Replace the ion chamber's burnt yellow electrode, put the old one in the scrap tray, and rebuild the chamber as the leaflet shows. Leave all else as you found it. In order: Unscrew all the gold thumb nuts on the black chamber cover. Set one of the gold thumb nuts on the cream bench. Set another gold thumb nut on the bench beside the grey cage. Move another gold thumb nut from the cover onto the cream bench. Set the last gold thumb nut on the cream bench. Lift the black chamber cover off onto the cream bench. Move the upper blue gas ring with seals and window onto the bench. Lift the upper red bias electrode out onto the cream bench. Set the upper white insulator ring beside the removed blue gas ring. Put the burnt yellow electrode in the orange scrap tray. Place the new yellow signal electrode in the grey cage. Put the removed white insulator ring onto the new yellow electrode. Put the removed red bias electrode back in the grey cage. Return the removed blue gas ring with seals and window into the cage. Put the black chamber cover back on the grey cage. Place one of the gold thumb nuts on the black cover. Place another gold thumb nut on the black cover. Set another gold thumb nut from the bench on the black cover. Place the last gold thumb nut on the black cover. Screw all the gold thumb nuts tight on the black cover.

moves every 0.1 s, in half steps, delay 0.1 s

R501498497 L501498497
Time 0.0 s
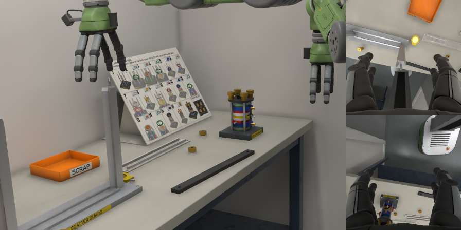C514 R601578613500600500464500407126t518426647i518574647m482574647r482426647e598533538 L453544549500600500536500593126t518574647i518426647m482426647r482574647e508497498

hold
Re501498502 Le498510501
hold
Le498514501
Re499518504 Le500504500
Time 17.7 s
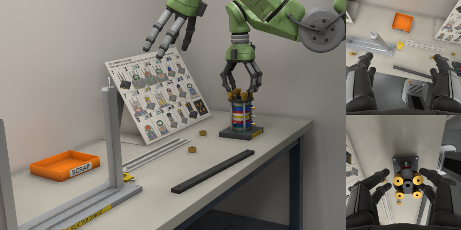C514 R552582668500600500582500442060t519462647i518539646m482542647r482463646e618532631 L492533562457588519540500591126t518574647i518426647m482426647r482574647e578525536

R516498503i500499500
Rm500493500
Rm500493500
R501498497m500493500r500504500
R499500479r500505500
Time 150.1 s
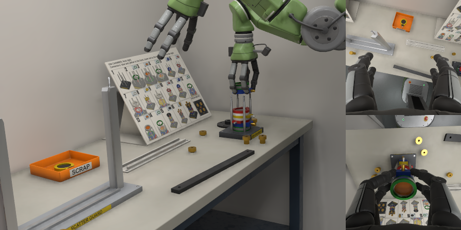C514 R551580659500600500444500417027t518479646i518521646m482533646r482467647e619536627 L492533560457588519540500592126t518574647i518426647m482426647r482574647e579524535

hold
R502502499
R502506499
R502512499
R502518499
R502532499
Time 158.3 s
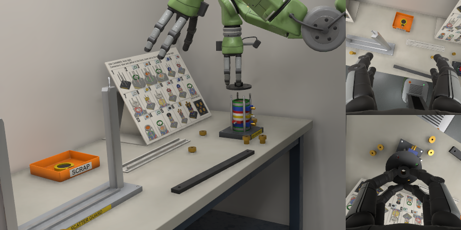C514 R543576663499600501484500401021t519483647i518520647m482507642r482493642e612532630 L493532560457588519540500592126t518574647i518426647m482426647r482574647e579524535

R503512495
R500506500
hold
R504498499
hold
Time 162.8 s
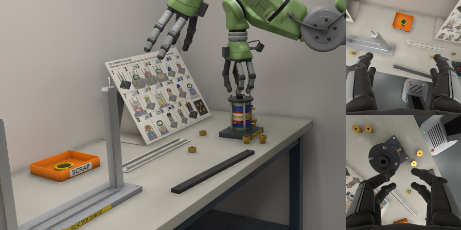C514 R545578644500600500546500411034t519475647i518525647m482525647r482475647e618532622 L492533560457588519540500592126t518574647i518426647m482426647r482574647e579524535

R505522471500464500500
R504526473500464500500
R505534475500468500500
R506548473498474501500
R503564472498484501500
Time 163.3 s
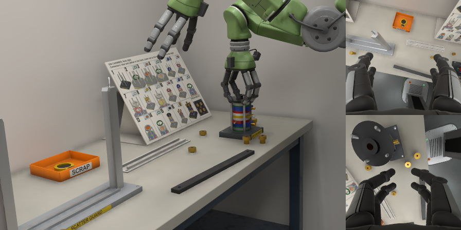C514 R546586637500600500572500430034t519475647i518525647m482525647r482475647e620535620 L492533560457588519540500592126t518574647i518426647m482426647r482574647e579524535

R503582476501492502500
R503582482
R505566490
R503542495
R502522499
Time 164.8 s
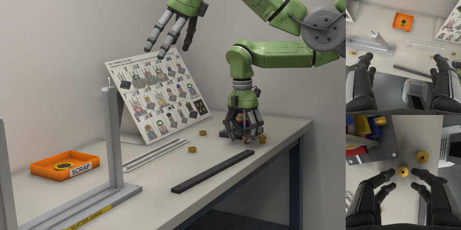C514 R546613631500600500576500435031t519477647i518524647m482524647r482476647e622541619 L492533560457588519540500592126t518574647i518426647m482426647r482574647e579524535

R502500499t500502499i500497499m500497499r500502499
Rt500504498i500493497m500493497r500506498
Rt500508496i500487494m500491495r500509496
Rt500510496i500486494m500488495r500512495
R502494499t500511496i500486495
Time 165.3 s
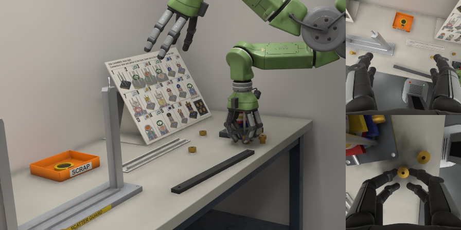C514 R546614631500600500576500435019t519483646i518517646m482510644r482488644e622541619 L492533560457588519540500592126t518574647i518426647m482426647r482574647e579524535

R502480499m500495499
R503458501r500503500
R503430501
R504406505499498498500
R506396517
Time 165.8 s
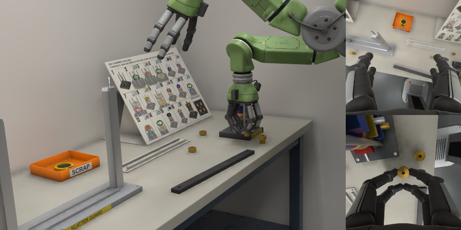C514 R546602632499600500576501435018t519483646i518517646m482506643r482493643e622539619 L492533560457588519540500592126t518574647i518426647m482426647r482574647e579524535

R508398531499498498500
R514408550499496498500
R520420567
R523438583499498498500
R524458591
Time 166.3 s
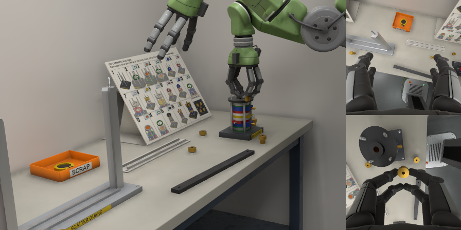C514 R549577644499600500577500437018t519483646i518517646m482506643r482493643e621531623 L492533560457588519540500592126t518574647i518426647m482426647r482574647e579524535

R520488575
R515512552502498499500
R509518527
R504512507
hold
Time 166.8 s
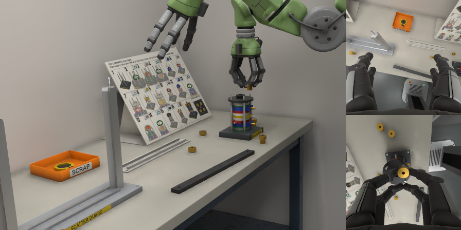C514 R553577659500600500578500438018t519483646i518517646m482506643r482493643e621531626 L493533560457588519540500592126t518574647i518426647m482426647r482574647e579524535

hold
hold
hold
hold
R504502499
R504506501
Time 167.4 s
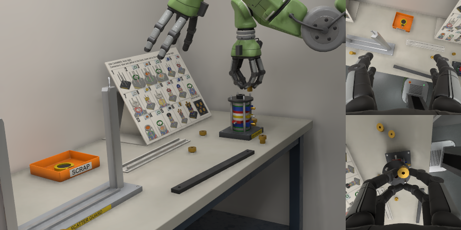C514 R553578659500600500578500438018t519483646i518517646m482506643r482493643e621531626 L492533560457588519540500592126t518574647i518426647m482426647r482574647e579524535

R504506501
R502506499
R502508499
R502508499
R502506499
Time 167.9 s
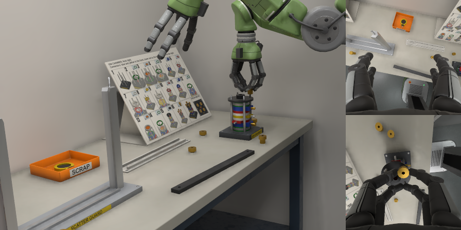C514 R553580659500600500578500437018t519483646i518517646m482506643r482493643e622532626 L493533560457588519540500592126t518574647i518426647m482426647r482574647e579524535

R502506499
R502506499
Rt500507498i500489497m500498499r500502499
R502500499t500502499i500496499m500499500r500501500
R502502499t500499500i500501500m500501500r500499500
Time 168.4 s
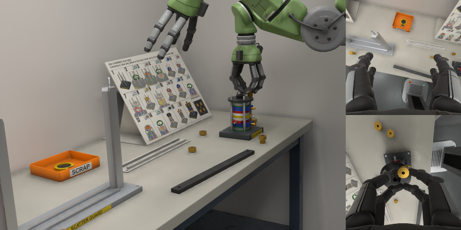C514 R553582659500600500578500438019t519483646i518518646m482506643r482493643e622533626 L492533560457588519540500592126t518574647i518426647m482426647r482574647e579524535

Rt500499500
Rt500498500i500502500m500502500r500498500
Rt500498500i500502500m500503500r500497500
Rt500496499i500504499m500504500r500496500
Rt500497500i500503500m500507501r500493501
Ri500501500m500510502r500491502
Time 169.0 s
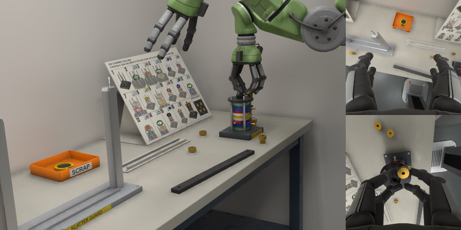C514 R553582659500600500578500438028t519478646i518522646m482511643r482488643e622533626 L492533560457588519540500592126t518574647i518426647m482426647r482574647e579524535

R503488501m500510503r500491503
R503466503
R509454520500498500500t500498500i500503500m500507501r500493501
R517460553500496500500m500505501r500495501
R522484579497496499500t500498500
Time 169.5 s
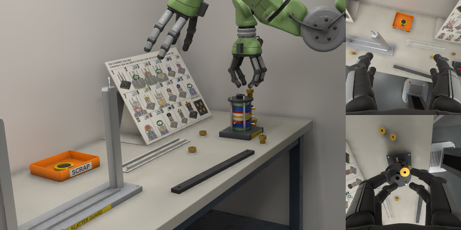C514 R555574665500600500579500439032t519476646i518524646m482523646r482477646e621529628 L493533560457588519540500592126t518574647i518426647m482426647r482574647e579524535

R524518591499496498500
R522552581500494500500m500501500
R517580560501494502500
R512596536503496501500
R506602513503496501500
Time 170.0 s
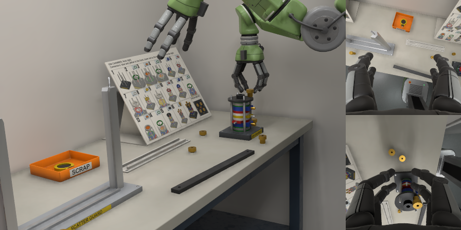C514 R560590684501600499582499442034t519475646i518525646m482525646r482475647e619532636 L493533561457588519540500592126t518574647i518426647m482426647r482574647e579524535

R504594499503496501500
R503574495503496501500
R499550496
R499528496
R501510497
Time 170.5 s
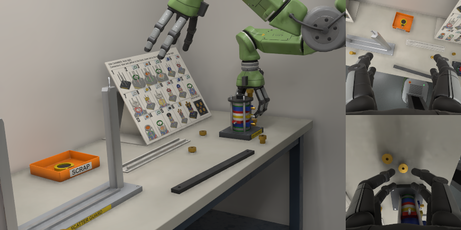C514 R560608684501600499583499445034t519475646i518525646m482525646r482475647e619537636 L493533560457588519540500592126t518574647i518426647m482426647r482574647e579524535

hold
hold
hold
R501508497
R501520497
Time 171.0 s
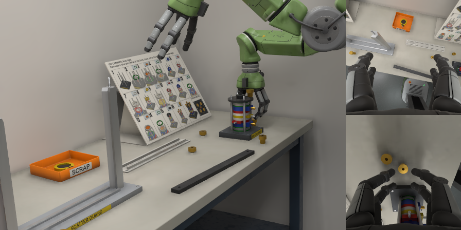C514 R560609684500600500583500445034t519475646i518525646m482525646r482475647e619537636 L493532560457588519540500592126t518574647i518426647m482426647r482574647e579524535

R501524497501500502500
R502520499t500502500i500498500m500498500r500503500
R502512499t500508500i500492500m500492500r500509500
R504506499t500511500i500489500m500488500r500512500
Rt500510500i500489500m500489500r500506500
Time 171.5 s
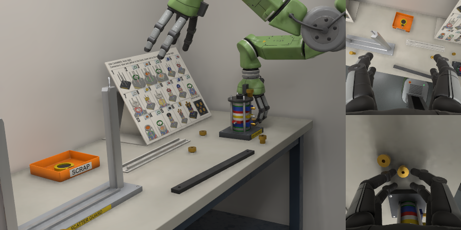C514 R560613683500600500583500445023t519481647i518520647m482519647r482482647e619538636 L493533560457588519540500592126t518574647i518426647m482426647r482574647e579524535

Rt500499500i500501500m500495500r500506500
Rt500503499i500496499m500499499r500503499
Rt500507497i500491496m500495497r500508497
Rt500512496i500485495m500490495r500512495
Ri500484494m500489495r500512494
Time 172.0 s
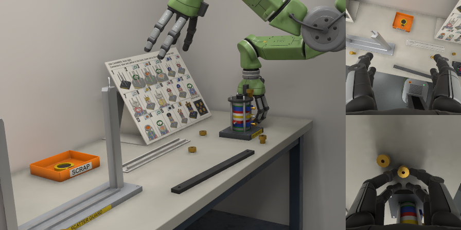C514 R560614683500600500583500445020t519483647i518519647m482510644r482492644e620538635 L493533560457588519540500592126t518574647i518426647m482426647r482574647e579524535

R500488500t500511496m500492497r500508496
R499472498
R499446496500502500500r500505498
R498420494500504500500
R495400491500504500500
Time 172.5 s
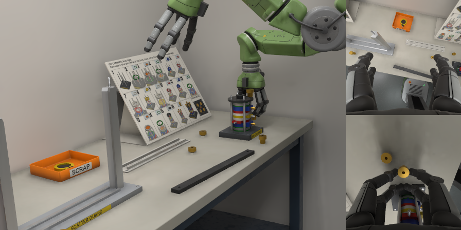C514 R559603683499600500582501443019t519483647i518518646m482507643r482494643e620536634 L493533560457588519540500592126t518574647i518426647m482426647r482574647e579524535

R491394484499504498500e491466499
R482398476499504498500
R472404467499506498500
R459418452
R446442438497504499500
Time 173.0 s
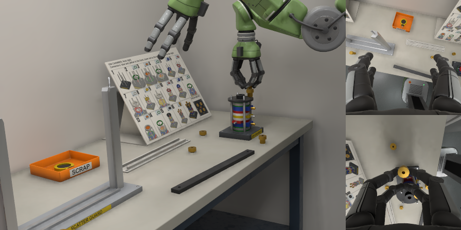C514 R553577675499600501580501440019t519483647i518518646m482507643r482494643e617528633 L493532560457588519540500592126t518574647i518426647m482426647r482574647e579524535

R448476439498504501500
R462506454500504500500
R481520473
R494516487
R501508497
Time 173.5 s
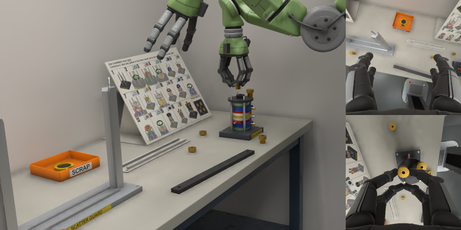C514 R544577665500600501578500438019t519483647i518518646m482507643r482494643e612528631 L492533560457588519540500592126t518574647i518426647m482426647r482574647e579524535

hold
hold
R502500499
hold
R500500500
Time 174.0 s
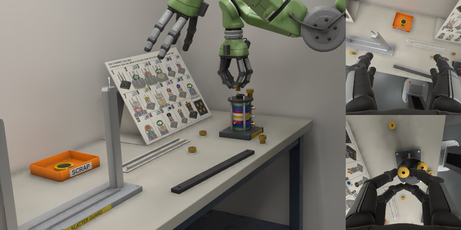C514 R544577665500600500578500438019t519483647i518518646m482507643r482494643e612528631 L493533560457588519540500592126t518574647i518426647m482426647r482574647e579524535

R501502502
R501506502500502500500
R501506502
R502506499
R502508499
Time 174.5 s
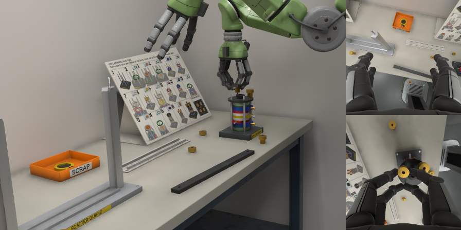C514 R543579665500600500578500437019t519483647i518518646m482507643r482494643e612529631 L493533560457588519540500592126t518574647i518426647m482426647r482574647e579524535

R502508499
R502506499
R502506499
R502504499
R502502499t500505498i500492498m500497499r500503499
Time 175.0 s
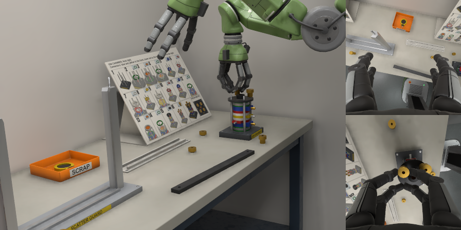C514 R543581665500600500578500437019t519483647i518518646m482507643r482494643e612530631 L493533560457588519540500592126t518574647i518426647m482426647r482574647e579524535

R502502499t500499500i500499500m500499500r500501500
Ri500501500m500501500r500499500
Rt500498500i500501500m500502500r500498500
Rt500498500i500502500m500503500r500498500
Rt500497500i500503500m500503500r500497500
Rt500496500i500506500m500509502r500489502
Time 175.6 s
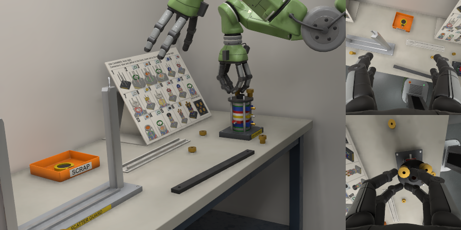C514 R543582666500600500578500437024t518480647i518520647m482510644r482492644e612530631 L492533560457588519540500592126t518574647i518426647m482426647r482574647e579524535

Ri500507500m500510502r500488502
Ri500508500m500510502r500489502
R505496496i500508500
R507478496i500508501m500504501r500496501
R509460489t500498500i500511501m500505501r500495501
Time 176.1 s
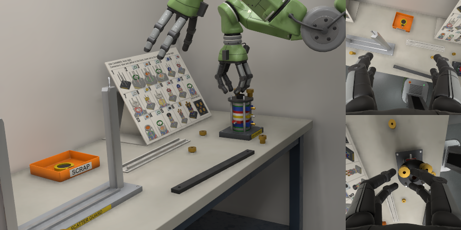C514 R543580665500600500578500437032t518477647i518525646m482521646r482479646e612529631 L492533560457588519540500592126t518574647i518426647m482426647r482574647e579524535

R517450463i500506501
R530454431t500498500i500499500r500497500
R539476414i500495500
R542504409
R539534414i500496500
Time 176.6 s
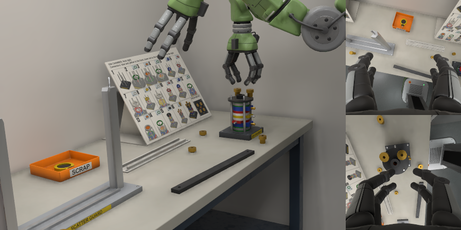C514 R551572647499600501578501437036t518475647i518527647m482525647r482475647e622530623 L493532560457588519540500592126t518574647i518426647m482426647r482574647e579524535

R534558424
R528578438
R522590453
R515596468
R510596480
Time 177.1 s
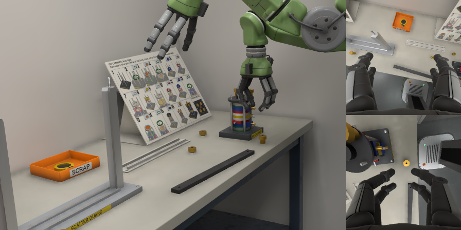C514 R557594632500600501578500437034t518475647i518525647m482525647r482475646e633540617 L492533560457588519540500592126t518574647i518426647m482426647r482574647e579524535

R507580489
R504558494
R504532499
R502512499
hold
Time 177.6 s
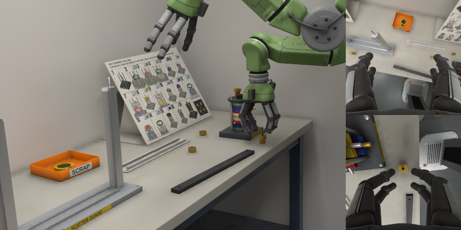C514 R558608630500600500578500437034t518475647i518525647m482525647r482475646e634543617 L492533560457588519540500592126t518574647i518426647m482426647r482574647e579524535

R502500499
hold
hold
R503510501
R503520501
R502524499
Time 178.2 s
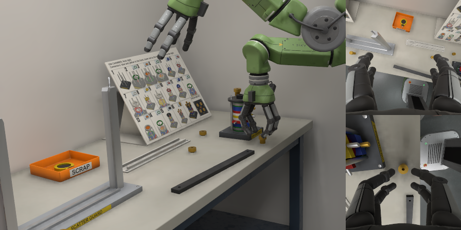C514 R558610631500600500578500437034t518475647i518525647m482525647r482475646e634543617 L493533560457588519540500592126t518574647i518426647m482426647r482574647e579524535

R502520499498500501500t500503500i500497500m500497500r500503500
R502512499t500509500i500492500m500492500r500508500
R504506499t500512500i500488500m500488500r500512500
R502502499t500502499i500497499m500498499r500502499
Rt500503498i500494498m500494498r500506498
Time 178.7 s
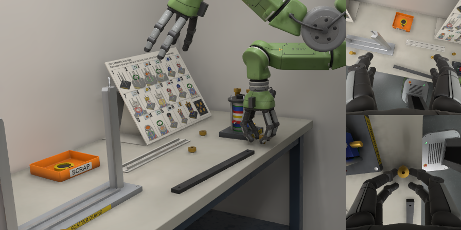C514 R558613630500600499578500437020t518482647i518519647m482516647r482484646e634544617 L492533560457588519540500592126t518574647i518426647m482426647r482574647e579524535

Rt500507496i500489495m500491496r500508496
Rt500510497i500487495m500488496r500512496
R502496499t500510497i500487496
R502482499i500487495m500495498
R502464499i500486495
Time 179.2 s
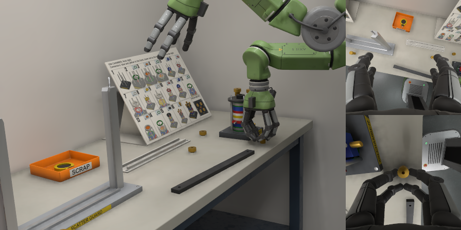C514 R558612630500600499578500437019t518483646i518518646m482507642r482493642e634544617 L492533560457588519540500592126t518574647i518426647m482426647r482574647e579524535

R503438501
R501418502
R494408508
R487408517
R475412531
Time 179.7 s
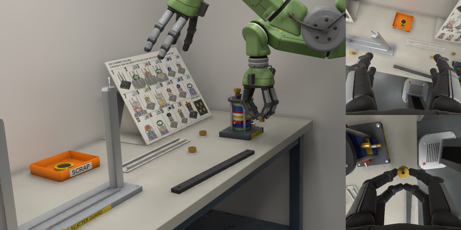C514 R557591632499600499578500437018t518483646i518517646m482507642r482493642e632539617 L493532560457588519540500592126t518574647i518426647m482426647r482574647e579524535

R464422543
R454434553
R450446560
R446460566502498499500
R446478566
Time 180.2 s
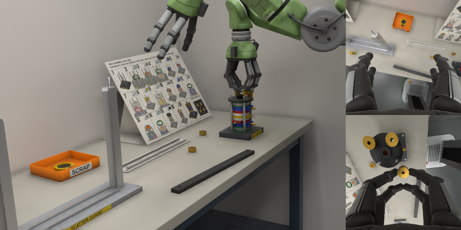C514 R544575647500600499578499438018t518483646i518517646m482507642r482493642e616530624 L492533560457588519540500592126t518574647i518426647m482426647r482574647e579524535

R458498552
R473514534
R490516516
R499510504
R504506499
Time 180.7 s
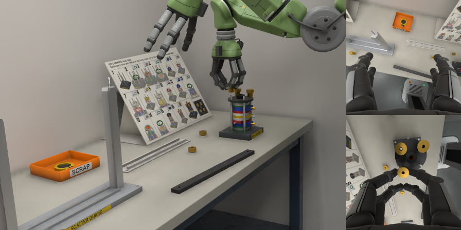C514 R537577656500600500578499438018t518483646i518517646m482507642r482493642e608529629 L492533560457588519540500592126t518574647i518426647m482426647r482574647e579524535

hold
hold
hold
hold
R502502499
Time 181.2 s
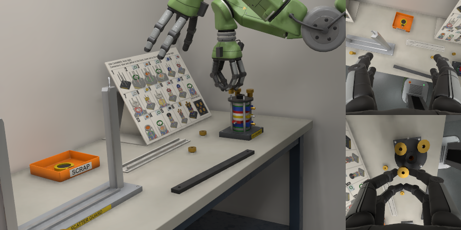C514 R537578656500600500578500438018t518483646i518517646m482507642r482493642e608529629 L492533560457588519540500592126t518574647i518426647m482426647r482574647e579524535

R502504499500502500500
R504506499
R504506499
R502508499
R502508499
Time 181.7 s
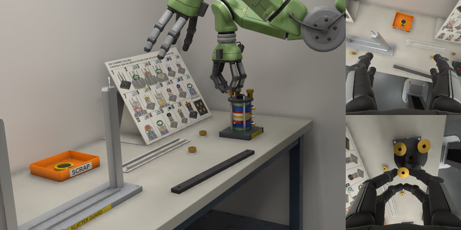C514 R537580656500600500578500437018t518483646i518517646m482507642r482493642e609530629 L493533560457588519540500592126t518574647i518426647m482426647r482574647e579524535

R502508499
R502506499
R503504501
R503502501t500505499i500493498m500499500r500501500
Rt500501500i500499500m500499500r500501500
